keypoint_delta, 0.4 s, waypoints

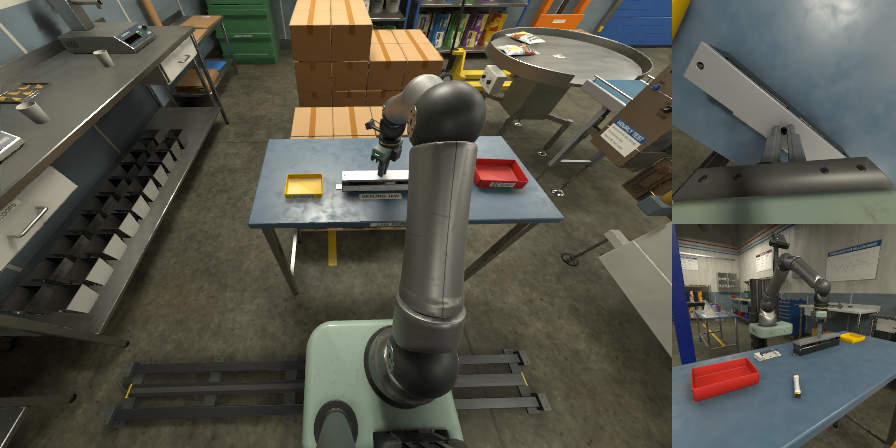R 169 555 629, 0 100 0, 69 0 73, 9. Base. Camera 632, 0 81 58, 100 0 0

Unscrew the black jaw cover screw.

R500500500523501503477501500 B500500500
